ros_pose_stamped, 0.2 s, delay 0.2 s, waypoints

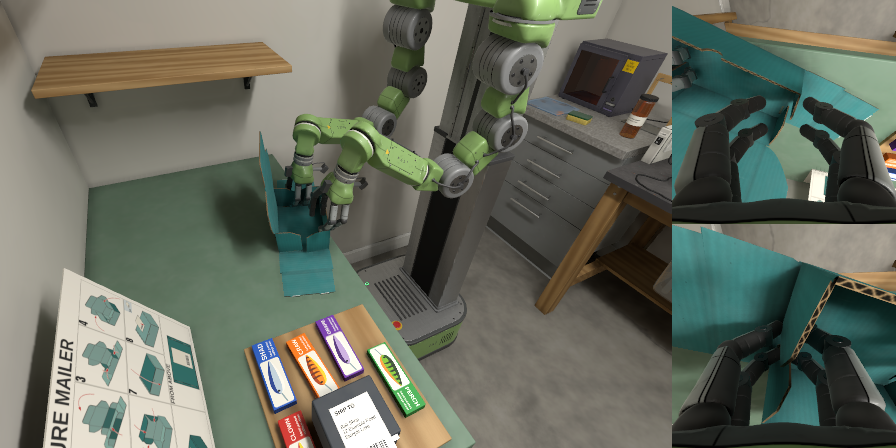R 490 -110 840, 16 -1 -99, 1 100 -1, 0, tips 18 -7 146, 18 7 145, -18 5 145, -18 -9 147. L 495 106 929, 29 -17 -94, -4 98 -19, 40, tips 18 28 147, 18 -28 147, -18 -28 147, -18 28 147. Base. Camera 831 803 1550, -37 -68 -64, -89 44 4
right_pose: {position: {x: 0.4896, y: -0.1098, z: 0.8404}, orientation: {x: 0.003, y: 0.997, z: -0.003, w: 0.081}}
right_gripper: {position: 0.0000}
right_thumb: {thumb_x: 0.0182, thumb_y: -0.0070, thumb_z: 0.1460}
right_index: {index_x: 0.0184, index_y: 0.0068, index_z: 0.1448}
right_middle: {middle_x: -0.0184, middle_y: 0.0054, middle_z: 0.1452}
right_ring: {ring_x: -0.0184, ring_y: -0.0094, ring_z: 0.1466}
left_pose: {position: {x: 0.4949, y: 0.1058, z: 0.9292}, orientation: {x: -0.032, y: 0.985, z: -0.093, w: 0.142}}
left_gripper: {position: 0.0404}
left_thumb: {thumb_x: 0.0183, thumb_y: 0.0283, thumb_z: 0.1467}
left_index: {index_x: 0.0184, index_y: -0.0280, index_z: 0.1465}
left_middle: {middle_x: -0.0184, middle_y: -0.0277, middle_z: 0.1468}
left_ring: {ring_x: -0.0184, ring_y: 0.0280, ring_z: 0.1466}
base: {forward: 0.0000, left: 0.0000, turn_left: 0.000}

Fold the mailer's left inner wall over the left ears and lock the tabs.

right_pose: {position: {x: 0.4854, y: -0.1105, z: 0.8313}, orientation: {x: -0.001, y: 0.997, z: -0.002, w: 0.075}}
right_gripper: {position: 0.0004}
right_thumb: {thumb_x: 0.0181, thumb_y: 0.0056, thumb_z: 0.1402}
right_index: {index_x: 0.0184, index_y: -0.0101, index_z: 0.1371}
right_middle: {middle_x: -0.0184, middle_y: -0.0104, middle_z: 0.1372}
right_ring: {ring_x: -0.0184, ring_y: 0.0110, ring_z: 0.1371}
left_pose: {position: {x: 0.5217, y: 0.1148, z: 0.9092}, orientation: {x: 0.140, y: 0.990, z: -0.011, w: 0.033}}
left_gripper: {position: 0.0396}
left_index: {index_x: 0.0184, index_y: -0.0282, index_z: 0.1465}
left_middle: {middle_x: -0.0184, middle_y: -0.0279, middle_z: 0.1467}
left_ring: {ring_x: -0.0184, ring_y: 0.0285, ring_z: 0.1464}
base: {forward: 0.0000, left: 0.0001, turn_left: 0.001}
